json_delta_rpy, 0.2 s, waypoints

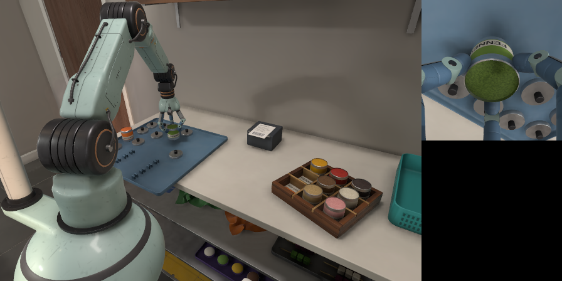R 548 173 81, 1 0 -100, -11 99 0, 47, tips 0 -31 146, 27 16 146, -28 16 146. Base. Camera -316 -475 605, 77 41 -49, 44 -90 -6

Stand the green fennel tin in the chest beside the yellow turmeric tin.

{"arm": {"position": {"x": -6.4, "y": -41.8, "z": 22.6}, "rotation": {"roll": 0.0, "pitch": 0.1, "yaw": -0.1}, "grip": 0.22, "thumb": {"thumb_x": 0.0, "thumb_y": 28.9, "thumb_z": -13.5}, "index": {"index_x": -35.5, "index_y": -20.4, "index_z": -21.6}, "middle": {"middle_x": 36.1, "middle_y": -20.9, "middle_z": -22.7}}}
